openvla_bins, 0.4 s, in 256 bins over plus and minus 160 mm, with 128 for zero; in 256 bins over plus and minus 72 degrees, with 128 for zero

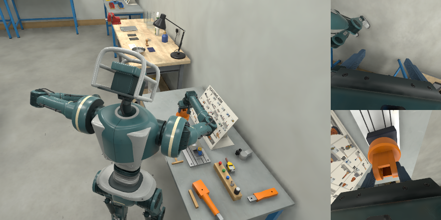R 131 4 1641, -17 47 87, -95 14 -26, 52. L -428 105 1488, -4 78 62, -46 -57 68, 110. Base. Camera 1956, 5 -78 -62

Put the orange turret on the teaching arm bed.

124 130 137 129 128 127 97 128 128 128 128 128 128 255 128 128 128
